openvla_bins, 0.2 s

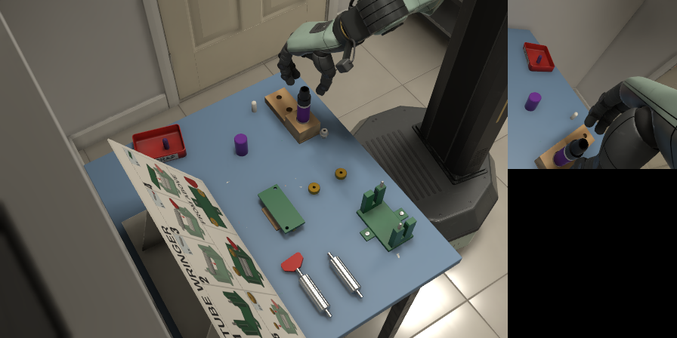R 109 -181 1164, 3 56 83, -83 -45 34, 46, tips 19 23 149, 31 88 150, 8 89 150, -13 49 80. Base. Camera 1036, -4 -56 -83

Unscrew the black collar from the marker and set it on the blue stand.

128 129 128 128 128 128 101 128 128 128 128 128 128 128 128 128 128 128 128 128 128 128
